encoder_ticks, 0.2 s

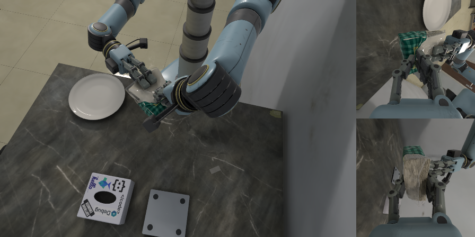R joints 7 4 97 80 -59 15, 532 -72 924, 55 83 -9, 0 11 99, 33. L joints 65 -15 36 26 -110 165, 575 -18 948, -33 -45 -83, -47 -68 56, 3. Torso joints 445. Camera 833 59 1400, -43 -5 -90, -22 97 5
2130,2090,3154,2955,1382,2213,33,2784,1883,2453,2348,792,3931,3,445

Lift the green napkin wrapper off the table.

2116,2112,3167,2976,1386,2214,27,2793,1889,2444,2345,796,3926,2,445
